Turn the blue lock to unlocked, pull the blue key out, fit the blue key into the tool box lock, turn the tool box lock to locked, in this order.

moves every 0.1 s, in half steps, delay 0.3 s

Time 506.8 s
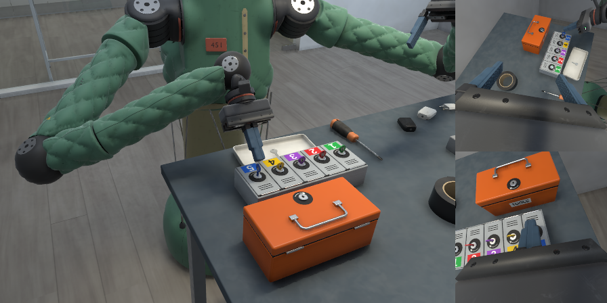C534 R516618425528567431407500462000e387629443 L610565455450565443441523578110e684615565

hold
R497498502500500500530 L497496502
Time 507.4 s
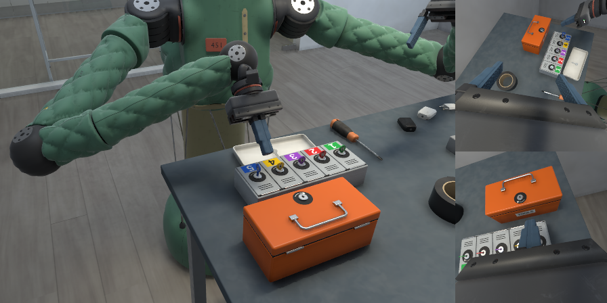C534 R519611420529567431408500461000e388620438 L610565455450565443441523578110e683615565

R486522518
R487526516500498500500
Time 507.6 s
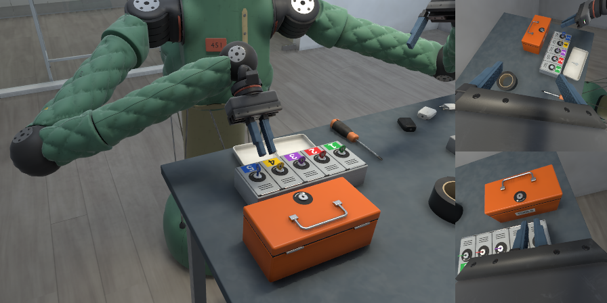C534 R519612421529567431408499461023e388621439 L610565455450565443441523578110e683615565

R489526513
R491526509500498500490
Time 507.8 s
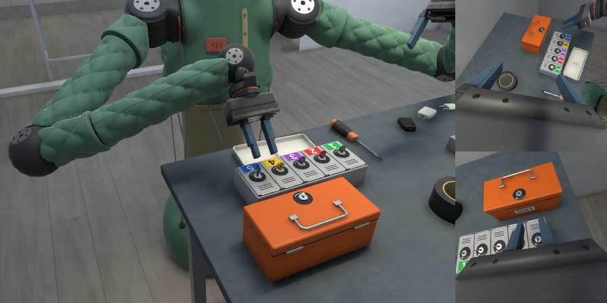C534 R518614422529566431408500461030e386622440 L610565455450565443441523578110e683615565

R493526507
R495522506500500500483
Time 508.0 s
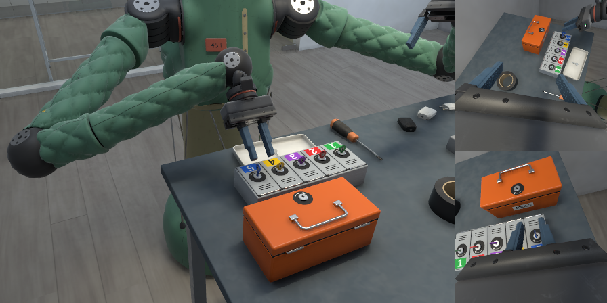C534 R517617424530566431408500460030e385624441 L610565455450565443441523578110e683615565

R498516504
R498510501
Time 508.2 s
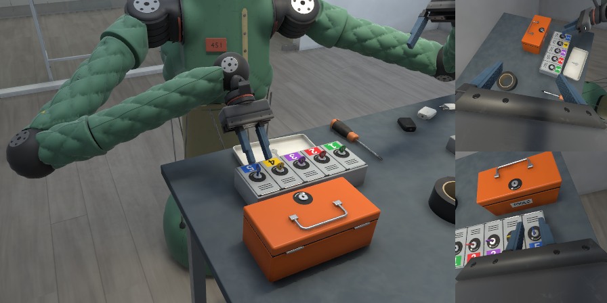C534 R516620424530566432409500459030e383625443 L610565455450565443441523578110e683615565

R498504501
R497500502
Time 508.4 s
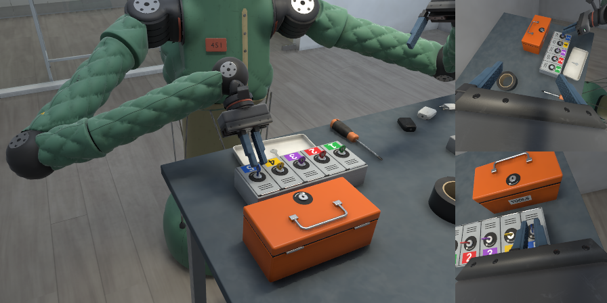C534 R516623425530566432409500459013e382627444 L610565455450565443441523578110e683615565

R497498502500500500487
hold
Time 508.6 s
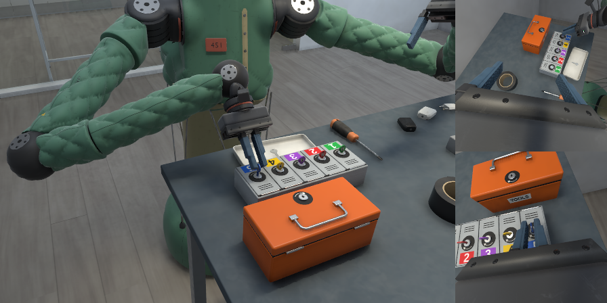C534 R516624425530566432409500460013e382628444 L610565455450565443441523578110e683615565

R498498501
hold
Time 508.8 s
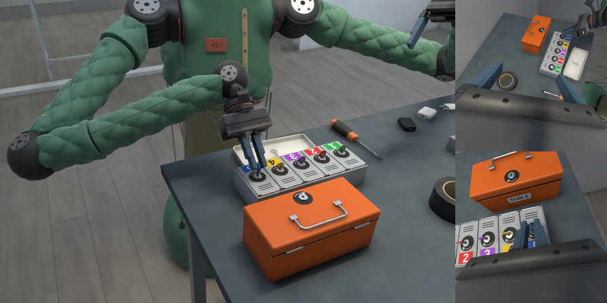C534 R516624425530566432409500460013e382628444 L610565455450565443441523578110e683615565

hold
hold
